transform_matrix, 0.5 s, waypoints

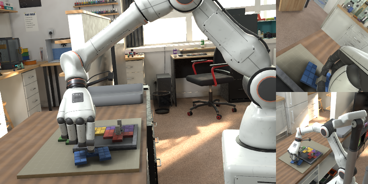R 582 146 40, 0 0 -100, -39 92 0, 0, tips 24 48 154, 27 79 157, 9 61 97, -14 58 87, -29 54 77. Camera 209 899 389, 26 -94 -21, -97 -25 -7
matrix: -0.922 -0.388 -0.002 0.582 -0.388 0.922 -0.002 0.146 0.003 -0.001 -1.000 0.040; gripper: 0.000; thumb: 0.024 0.048 0.154; index: 0.027 0.079 0.157; middle: 0.009 0.061 0.097; ring: -0.014 0.058 0.087; little: -0.029 0.054 0.077

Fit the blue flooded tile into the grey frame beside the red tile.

matrix: -1.000 0.006 -0.004 0.576 0.006 1.000 0.005 0.134 0.004 0.005 -1.000 0.092; thumb: 0.026 0.062 0.148; index: 0.028 0.066 0.149; ring: -0.014 0.058 0.086; little: -0.028 0.055 0.078
